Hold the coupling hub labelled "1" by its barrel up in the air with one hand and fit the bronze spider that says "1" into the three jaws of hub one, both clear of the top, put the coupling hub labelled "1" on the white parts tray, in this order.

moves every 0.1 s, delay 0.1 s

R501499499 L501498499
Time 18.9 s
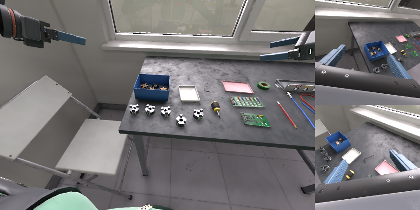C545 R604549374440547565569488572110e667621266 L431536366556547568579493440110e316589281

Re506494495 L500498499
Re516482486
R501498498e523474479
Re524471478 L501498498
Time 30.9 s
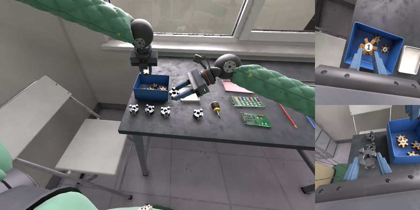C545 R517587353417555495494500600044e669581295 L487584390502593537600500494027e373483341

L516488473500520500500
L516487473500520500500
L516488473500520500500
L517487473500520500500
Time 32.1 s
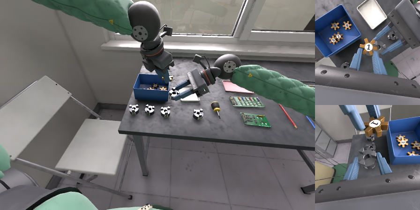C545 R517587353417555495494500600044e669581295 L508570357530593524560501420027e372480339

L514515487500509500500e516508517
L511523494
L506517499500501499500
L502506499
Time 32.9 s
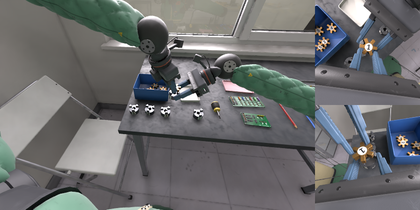C545 R517587353417555495494500600044e669581295 L514577351533593518548500412027e378482344

L499499500
hold
hold
hold
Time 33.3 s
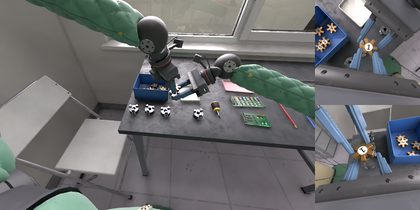C545 R517587353417555495494500600044e669581295 L514577351533593518548500412027e378482344

L499500500
L499502501501500501500
L499504501
L499504500
L499505499
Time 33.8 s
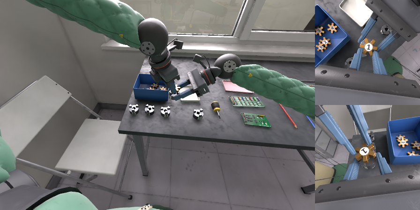C545 R517587353417555495494500600044e669581295 L514579352532593519548501412027e379482345

L500505498
L500505498
L500506498
L500506499
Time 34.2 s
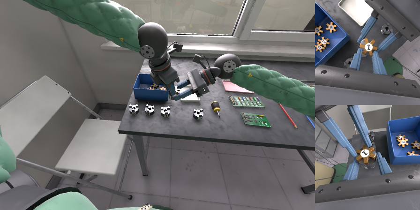C545 R516587353417556495494500600044e669581295 L514581352532593519548501412027e379483345

L500504499
L499502499
hold
hold
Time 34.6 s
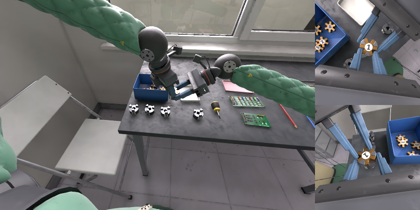C545 R516587353417556495494500600044e669581295 L514583352532593519548501412027e380483346

hold
L500499499500500500510
L500499499500500500507
hold
hold
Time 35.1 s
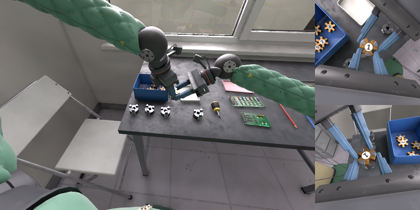C545 R516587353417556495494500600044e669581295 L514583352533593519548501412037e380484346

L500497499
L499485499e498501499
L498472499e492496493
L492461499e483495485
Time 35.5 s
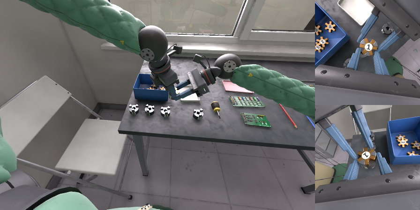C545 R517587353417555495494500600044e669581294 L514581352532593519548501412034e379483346

R501499501500501500500 L485460500501501498512e472501481
R509504514500507500500 L476466503503504492500e451520477
R518510529500513500500 L469477507505506486523e437539474
R524514538500517500500 L466483509507507483500e431553470
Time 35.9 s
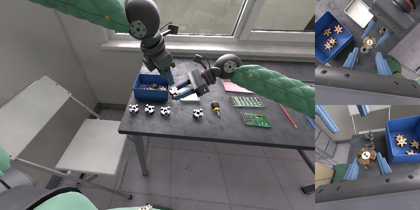C545 R518588356417556498498500600044e669581294 L508566352537591520546501411046e366484337

R525514539500518500500 L466484509507508483511e435557467
R525514537500518500500 L467485508507508484500e441559465
R526514536500517501500 L470486507506507485500e451555465
R525517535500516501500 L481490504504504490500e471536478
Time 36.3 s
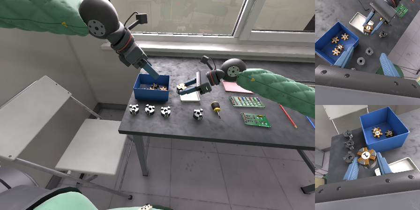C545 R528594372419556518522500597044e674581288 L495560356560577523536500407069e338506322

R525520534501514500500
R520524526501509500500
R514527517
R506517507500501500500
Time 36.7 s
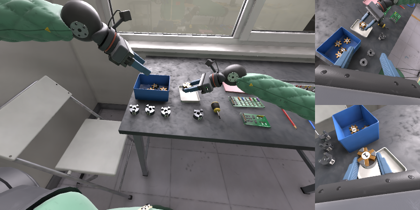C545 R538603385424555533540500592044e675583285 L490558358567571523532500405069e331516316

hold
hold
hold
R500498499 L501499499
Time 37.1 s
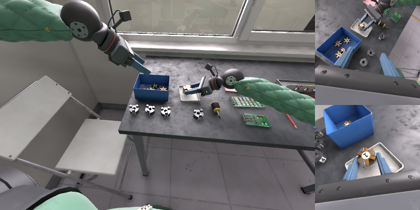C545 R539608387424556534541500591044e674585284 L489558358567571523532500405069e330516315

hold
hold
L502499498
hold
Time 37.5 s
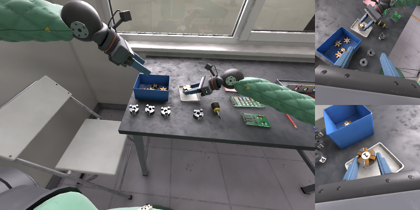C545 R539608387424556534541500591044e674585284 L490558358567571523532500405069e330516316

hold
R501498499
hold
R501501499
R500507499
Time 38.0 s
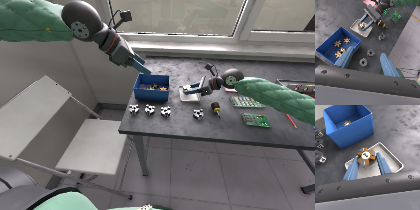C545 R539608387424556534541500591044e674585284 L490558358567571523532500405069e331515316

R500510499
R500508499
R501504499
hold
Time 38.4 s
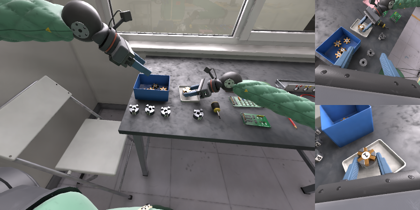C545 R539612388424555534541500591044e674587284 L490558358567571523532500405069e331515316

hold
R500498499
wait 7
R500499499500500500516
hold
hold
hold
hold
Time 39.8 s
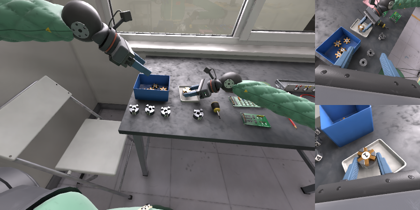C545 R539612388424555534541500591044e674587284 L490558358567571523532500405069e331515316

hold
hold
R501498499
R502495498
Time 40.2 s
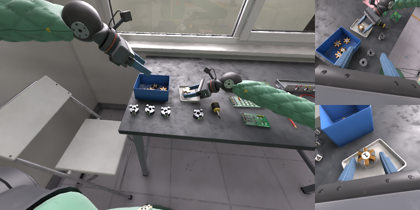C545 R539612388424555534541500591060e674587284 L490558358567571523532500405069e331515316

R506485496
R511474494
R516467492501500500503
R520464491501500500509
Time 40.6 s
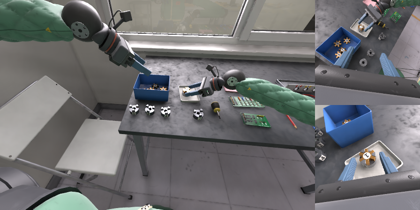C545 R541607386424555534541500591060e676585282 L490558358567571523532500405069e331515316

R523461490500500500500
R524460489500500500515
R525459488e512482483
R523463489e510483485
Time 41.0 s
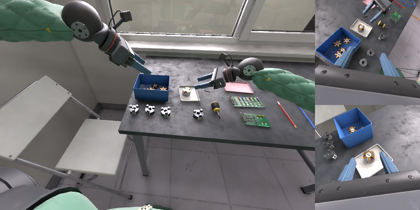C545 R550592383424555534541500591073e681578276 L490558358567571523532500405069e331515316

R514476493
hold
hold
hold
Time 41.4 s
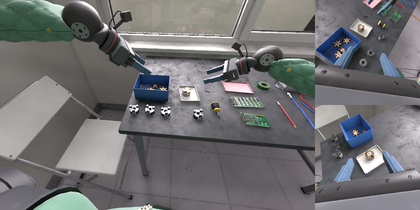C545 R557582380424555534541499591075e684573271 L490558358567571523532500405069e331515316

L500498499
hold
hold
hold
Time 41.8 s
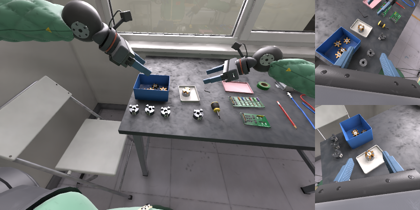C545 R556582380424555534541500591075e684573271 L490558358567571523532500405069e331515316

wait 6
R499498499
hold
hold
hold
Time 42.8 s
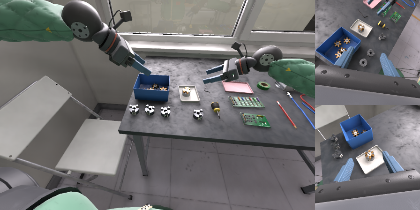C545 R556582380424555534541500591075e683573271 L490558358567571523532500405069e331515316

hold
hold
hold
hold
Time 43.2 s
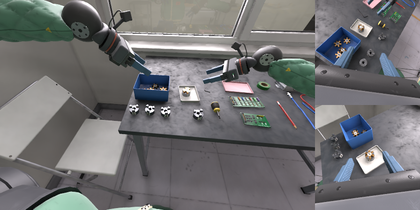C545 R556582380424555534541500591075e683573271 L490558358567571523532500405069e331515316

done
